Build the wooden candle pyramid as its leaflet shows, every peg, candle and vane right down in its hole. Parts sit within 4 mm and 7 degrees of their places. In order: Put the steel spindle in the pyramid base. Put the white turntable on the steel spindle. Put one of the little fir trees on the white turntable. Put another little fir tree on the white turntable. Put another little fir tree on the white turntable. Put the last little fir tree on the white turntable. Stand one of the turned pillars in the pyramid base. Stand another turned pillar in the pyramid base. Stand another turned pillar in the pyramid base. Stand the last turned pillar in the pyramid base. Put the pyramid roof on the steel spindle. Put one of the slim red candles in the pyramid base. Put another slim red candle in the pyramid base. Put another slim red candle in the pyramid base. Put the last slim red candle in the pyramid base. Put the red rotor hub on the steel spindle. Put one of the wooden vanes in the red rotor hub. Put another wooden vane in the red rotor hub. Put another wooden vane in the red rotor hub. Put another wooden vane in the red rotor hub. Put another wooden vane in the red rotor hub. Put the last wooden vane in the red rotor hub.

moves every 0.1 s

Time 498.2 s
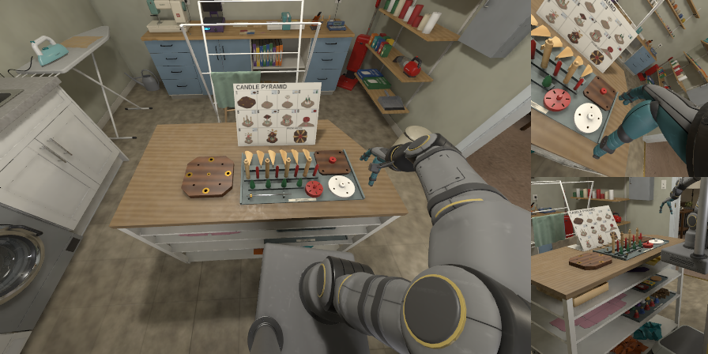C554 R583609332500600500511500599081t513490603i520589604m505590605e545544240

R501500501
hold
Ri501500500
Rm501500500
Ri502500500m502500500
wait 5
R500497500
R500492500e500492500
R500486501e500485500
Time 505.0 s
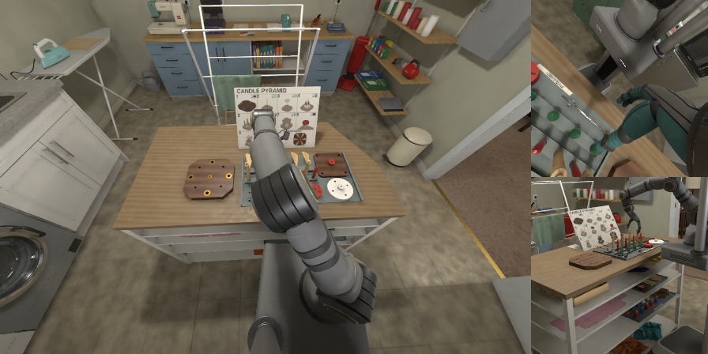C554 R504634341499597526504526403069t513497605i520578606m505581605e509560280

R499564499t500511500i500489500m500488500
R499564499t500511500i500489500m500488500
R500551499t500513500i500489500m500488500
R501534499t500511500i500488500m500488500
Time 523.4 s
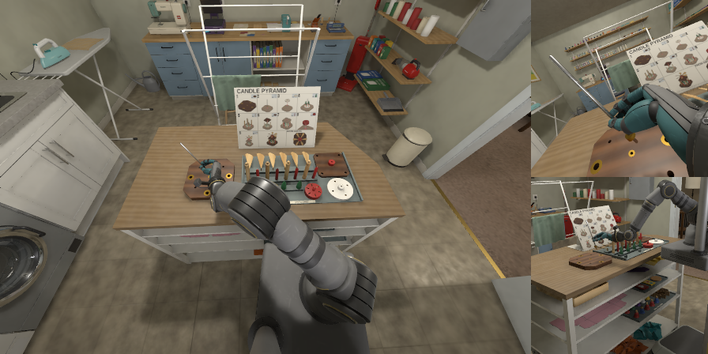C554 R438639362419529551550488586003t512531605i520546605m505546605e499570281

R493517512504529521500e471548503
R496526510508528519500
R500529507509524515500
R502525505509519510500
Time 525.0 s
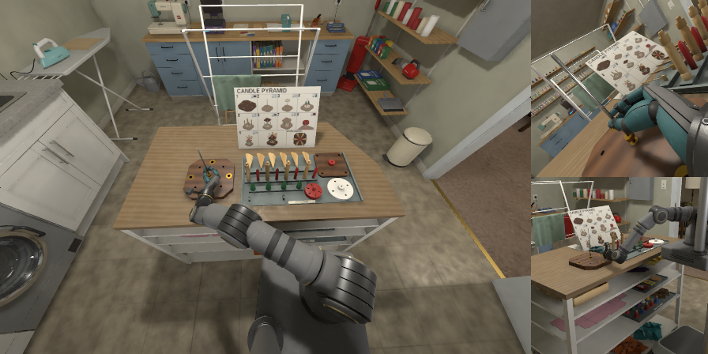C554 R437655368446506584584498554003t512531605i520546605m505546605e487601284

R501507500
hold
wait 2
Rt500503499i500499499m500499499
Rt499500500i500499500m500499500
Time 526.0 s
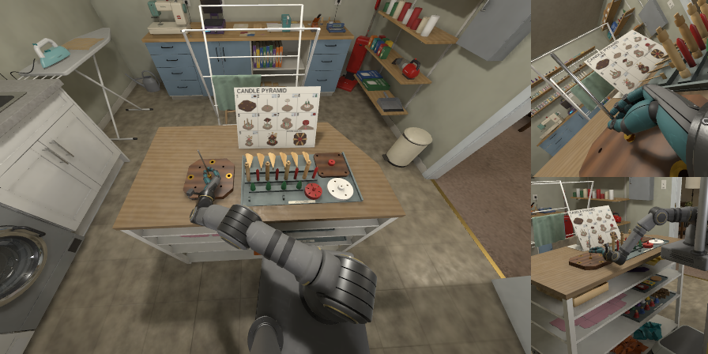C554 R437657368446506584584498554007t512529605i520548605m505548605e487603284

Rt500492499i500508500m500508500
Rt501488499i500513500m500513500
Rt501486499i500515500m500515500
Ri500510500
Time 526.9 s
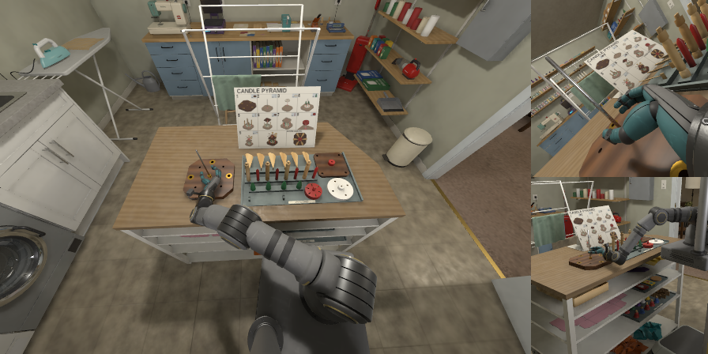C554 R437657368446506584584498554040t512513604i520565605m505566605e487603284

R502486500
R513481494496505500500
R532482485491513499500
R550486476486520498500
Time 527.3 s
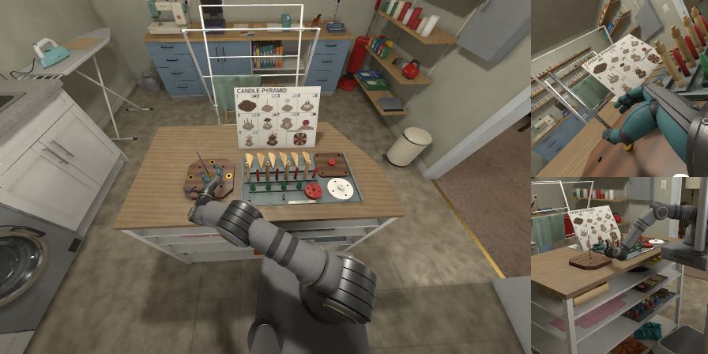C554 R440652366449508586586500551040t512513604i520565605m505566605e489594283

R561489471484525498500
R565492469482527498500e518458497
R566493470482527497500
R566493472481528498500
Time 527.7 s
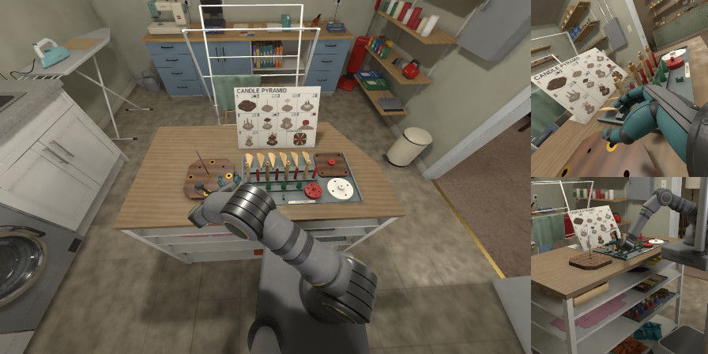C554 R466649354481531593598505518040t512513604i520565605m505566605e495577282

R568493475480529500500
R568493479479531502500
R568492483478532504500
R567492488479532506500
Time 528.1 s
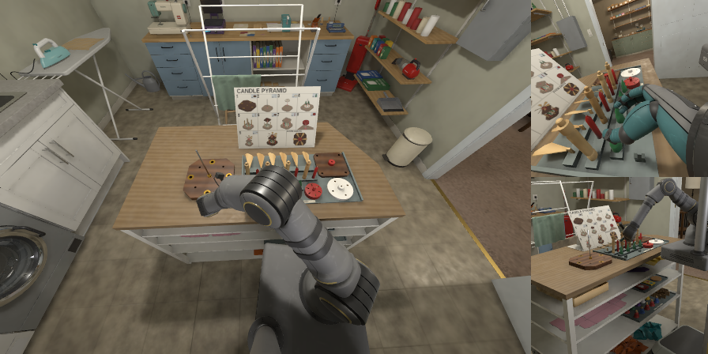C554 R489647346510551585599506484040t512513604i520565605m505566605e506565285

R566493492479532508500
R564493497480532509500
R562493501481532511500
R560493503482532512500
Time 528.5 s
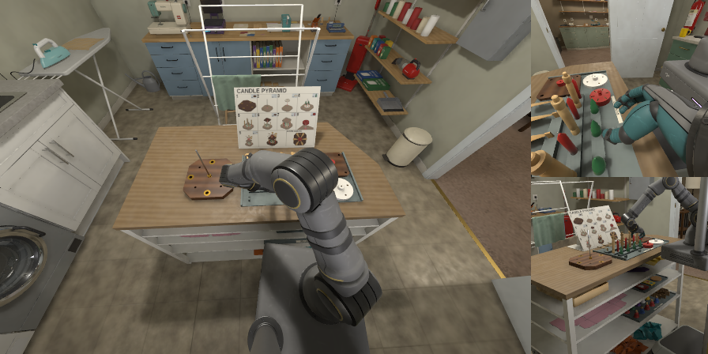C554 R516645343535576555580507440040t512513604i520565605m505566605e520559289

R560493505482532512500
R552494506485528511500
R540496506488521509500
R525497504493513506500
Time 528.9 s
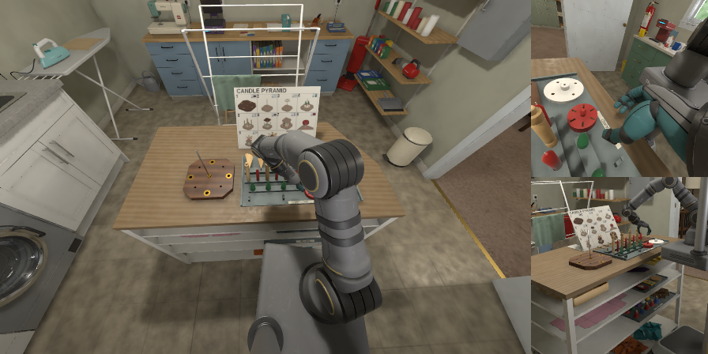C554 R536643344538589525553502415040t512513604i520565605m505566605e530559294

R512498501
R504499500
hold
hold
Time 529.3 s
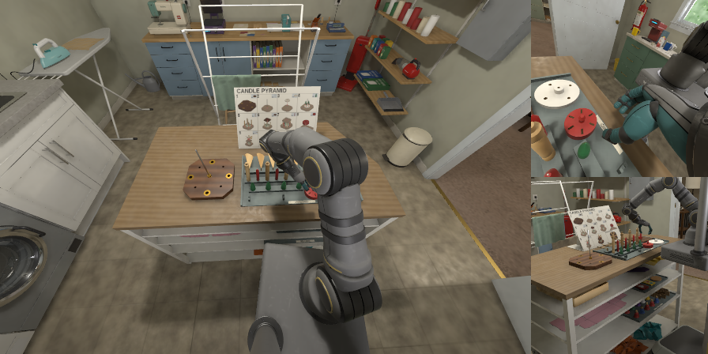C554 R539643344537591521548500412040t512513604i520565605m505566605e532559295

B500501501
B498509506
B495523515
B492537525
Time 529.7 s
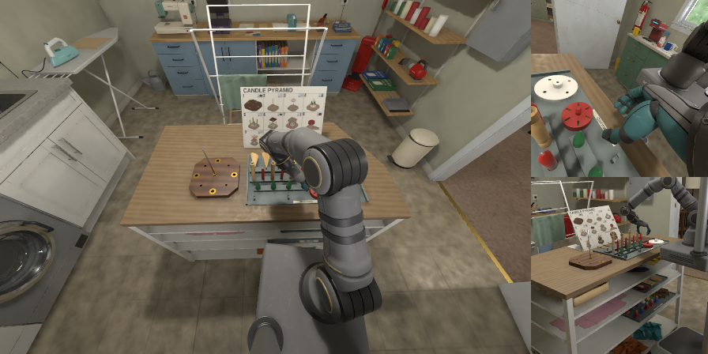C554 R538643344536591521548501412040t512513604i520565605m505566605e533560295

B490548533
B488553536
B488552535
B490544530
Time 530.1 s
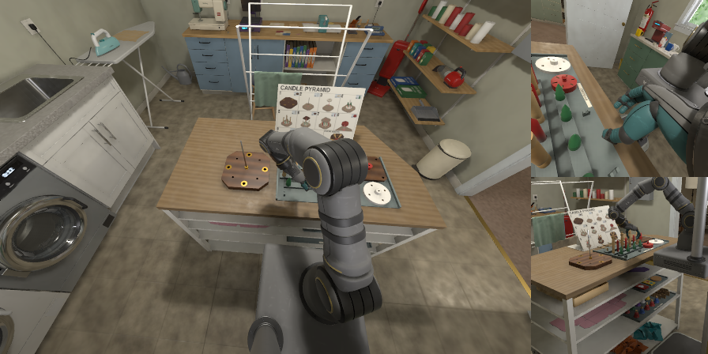C554 R539643344537591521548500412040t512513604i520565605m505566605e536559296

B494532522
B497517512
hold
hold
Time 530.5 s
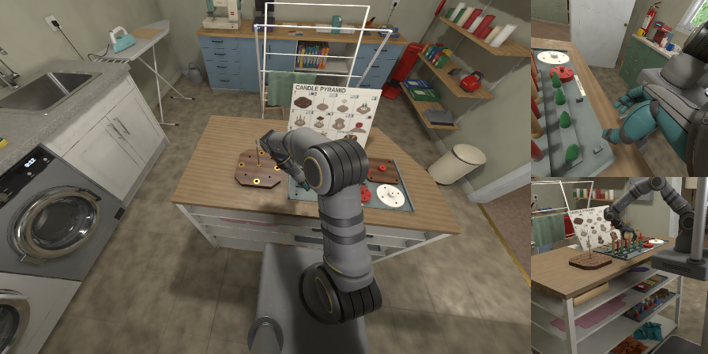C554 R539643344537591521548501412040t512513604i520565605m505566605e532559295

hold
hold
hold
hold
R505495500
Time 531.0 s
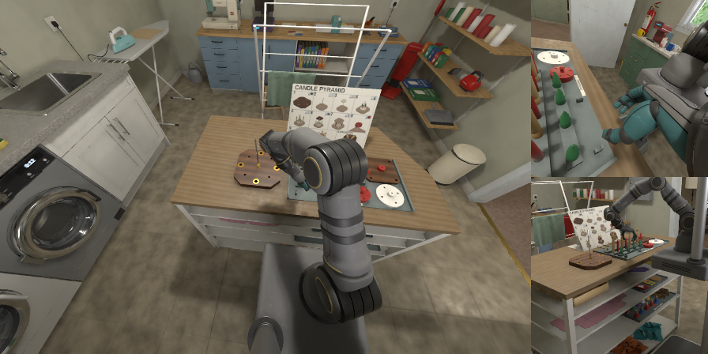C554 R539643344537591521548500412040t512513604i520565605m505566605e532559295

R512491500
R529494501
R546501502
R560507503
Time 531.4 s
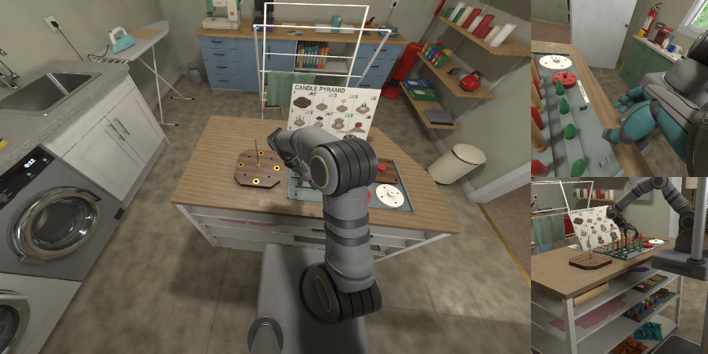C554 R548641344537591521548501412040t512513604i520565605m505566605e535557294

R566509503
R568509502
R568509502
R567510501
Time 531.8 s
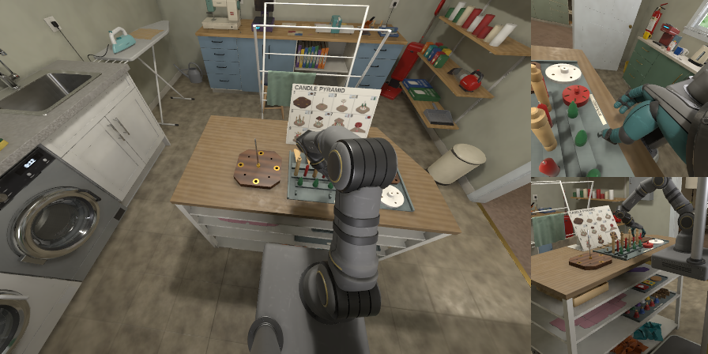C554 R573645345536591521548500412040t512513604i520565605m505566605e543557295

R568511501
R567511501
R567511501
R567512501
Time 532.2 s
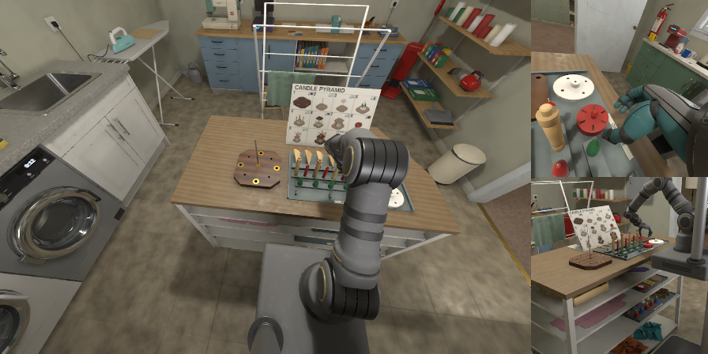C554 R599649346536591520548500412040t512513604i520565605m505566605e551560298

R567512500e522517512
R568513500
R566513500
R562515500
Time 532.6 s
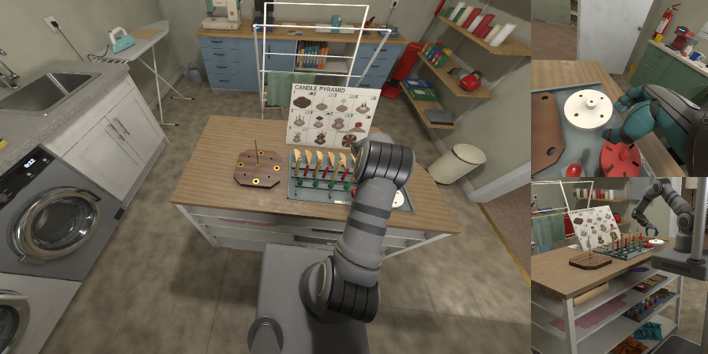C554 R624654346536591520548500412040t512513604i520565605m505566605e561568302

R554518499
R538519499
R522517498
R508511499
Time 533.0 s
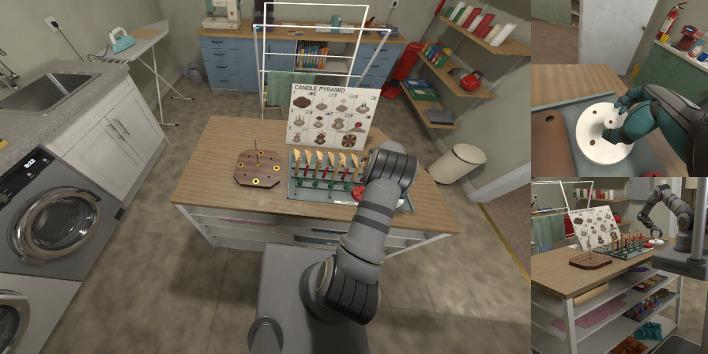C554 R640661345536591520548500412040t512513604i520565605m505566605e569576305

hold
hold
hold
hold
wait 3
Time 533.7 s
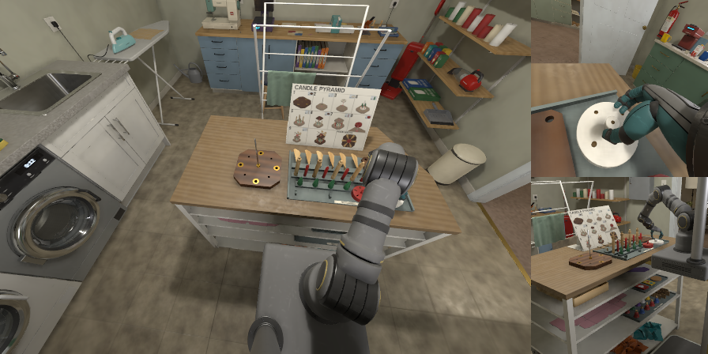C554 R640662345537591521548500412040t512513604i520565605m505566605e570577305

R499499500
hold
hold
hold
R501505500
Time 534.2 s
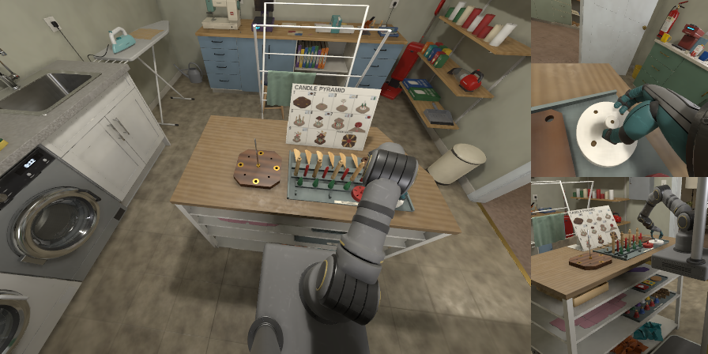C554 R640662345537591521548500412040t512513604i520565605m505566605e570576305

R501510499500501500500
R500513499
R500512499
R500508500
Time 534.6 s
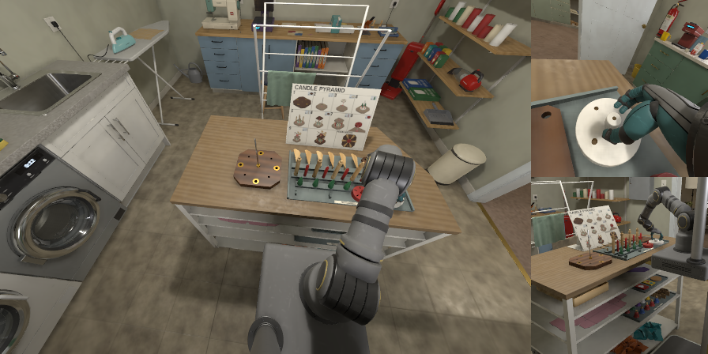C554 R640666345537591520548500412040t512513604i520565605m505566605e570579306

hold
hold
Rt500503500i500497500m500498500
R500502500t500505500i500495500m500495500
Rt500505500i500495500
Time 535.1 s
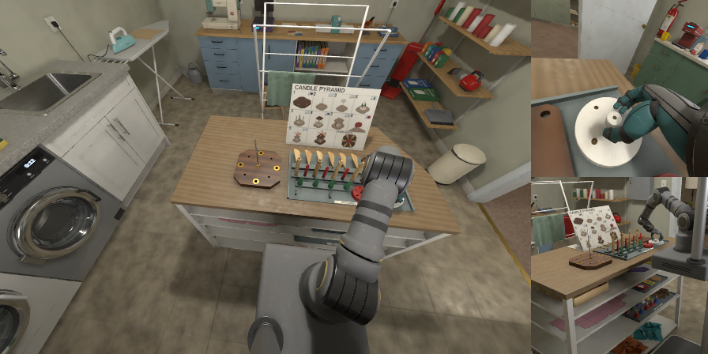C554 R640667344537591520548500412035t513516604i520562605m505564605e570579306

Rt500505500i500495500
Rt500504500i500495500m500496500
Rt500504500i500495500m500496500
Rt500499500i500495500
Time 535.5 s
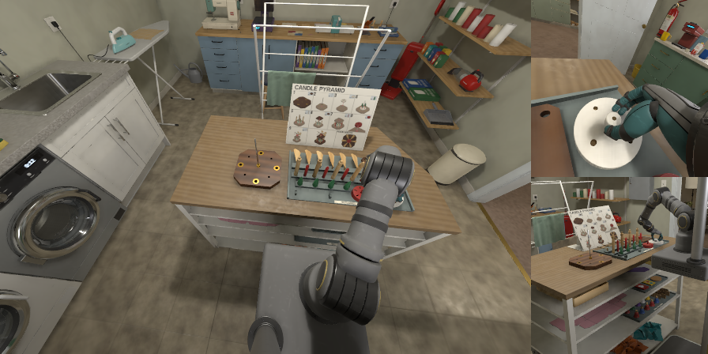C554 R640667344537591520548500412027t513519605i520557605m506561605e571579306

Ri500495500m500496501
Ri500495500m500496501
Ri500495500m500496501
Ri500495500m500495500
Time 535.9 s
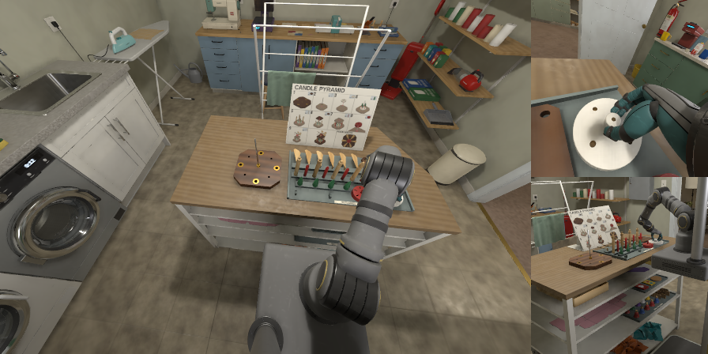C554 R640667344537591520548500412024t512517605i520551606m506556605e571579306

Ri500499500m500495500
Rm499495500
Rm499495500
Rm500495500
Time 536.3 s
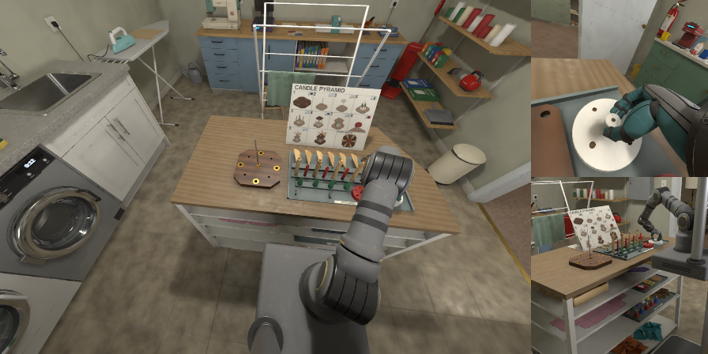C554 R640667345537591520548500412022t512516605i520551606m505551605e571579306

Rm500495500
Rt500503500i500499500m500499500
Rt501510499i499496499m499499499
Rt501516497i499493498m499496498
Rt501519495i498492497m499493497
R500501500
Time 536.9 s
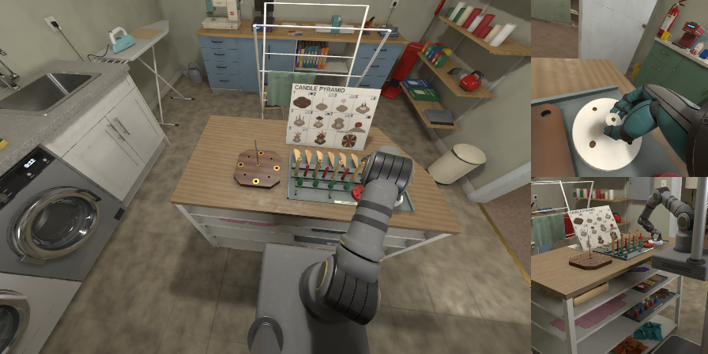C554 R640667345537591520548500412018t512518605i520549605m505549604e571579306

R500493500t502518495i498491496m500492497
R499483500t502518496i499491497
R497465501t501515497i499491497m500493497
R493452503500499500500t501512498i499493498m499494498
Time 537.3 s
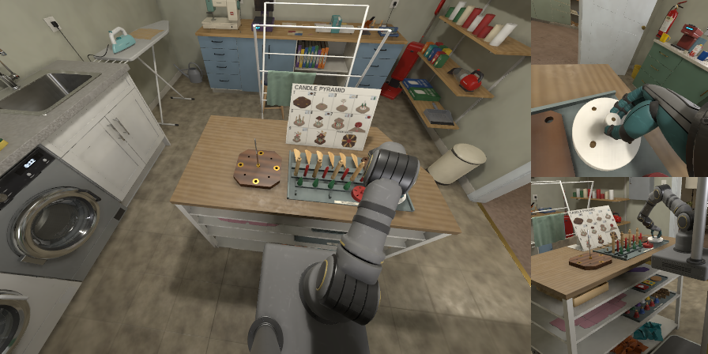C554 R639659345537591520548500412018t512519605i520549605m506549605e570576304

R486444506500498500500t501514497i499492497m499493497e484470486
R478444509500497500500t502516496i498491497
R468448513500495500500t502518495m500492496
R459453517499494500500
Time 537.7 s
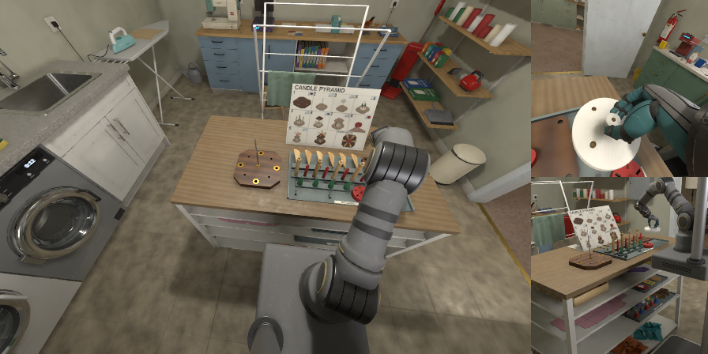C554 R630638349536590523552501415018t512519604i520549606m505549605e563565299

R451459522499493500500
R445465524500493500500
R441470526500492500500
R439473526500491500500
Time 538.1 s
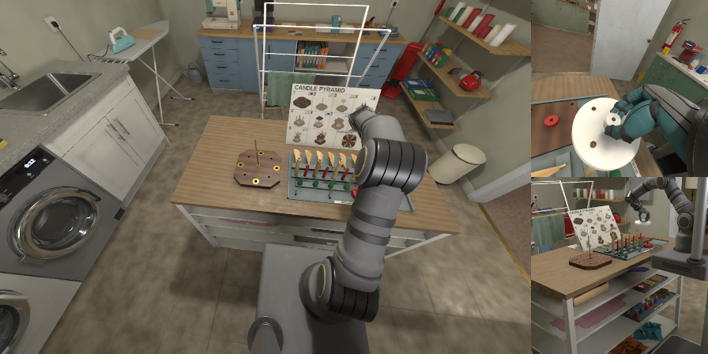C554 R612626357534590525559500420018t512519604i520550606m505550605e555558295

R438474525500490500500
R437476524500488501500
R437478522500486501500
R436480521500485500500
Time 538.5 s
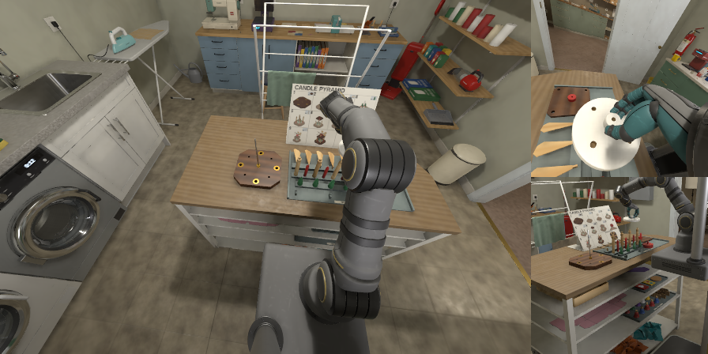C554 R585616367529591531573501431018t512519604i520550606m505550605e548556293

R434484520500483500500
R433486519500481500500
R433488517500478500500
R432491515500477500500
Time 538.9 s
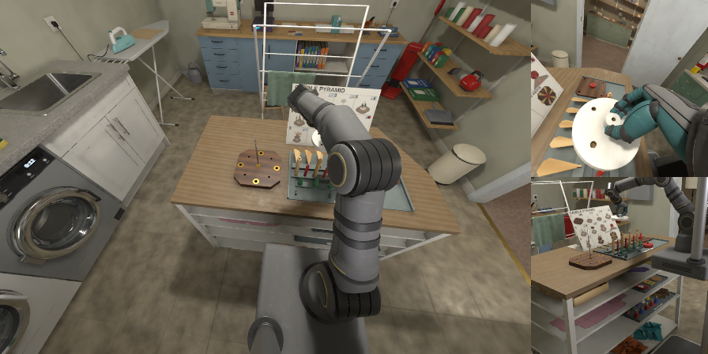C554 R562611373522590537586500449018t512519604i520550606m505550605e541555292

R432494513500475501500e481498494
R431496512500474501500
R431496512500472500500
R432497512500472500500
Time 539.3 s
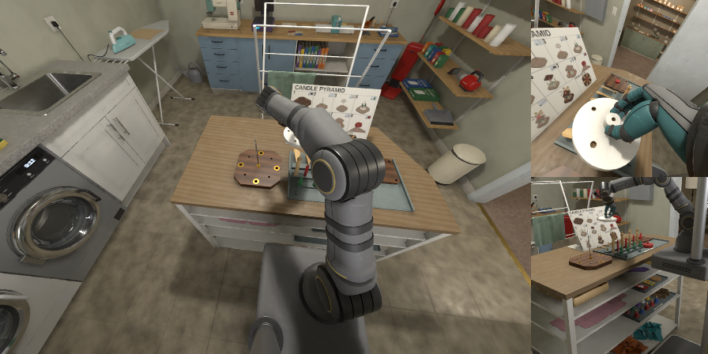C554 R531609379506591542599500486018t512519604i520550606m505550605e534555290

R435498512500473501500
R440499511501476501500
R455504509501483501500
R473509507501491500500
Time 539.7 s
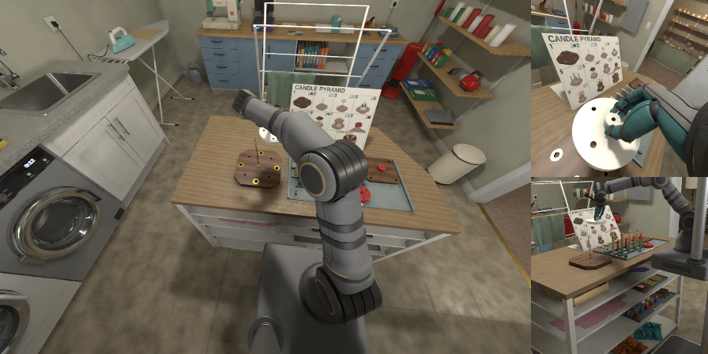C554 R510610383494590542599500513018t512519604i520550606m505550605e530557291

R489508504500496500500
hold
hold
hold
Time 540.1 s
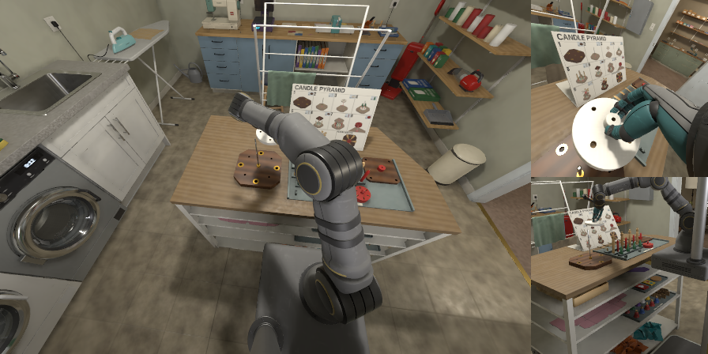C554 R508612383493591542599500515018t512519604i520550606m505550605e528558293

Rt503517496m499491496
hold
R503499500
hold
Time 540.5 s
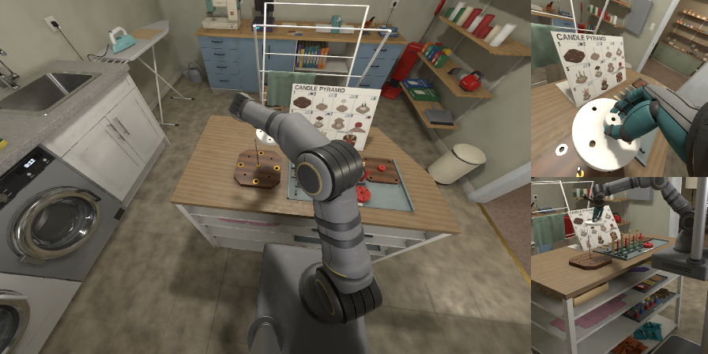C554 R509612383493590542599500515018t513519604i520550606m505549605e529558292

hold
hold
R493500500
R483501500499501499500
R468503501499501498500
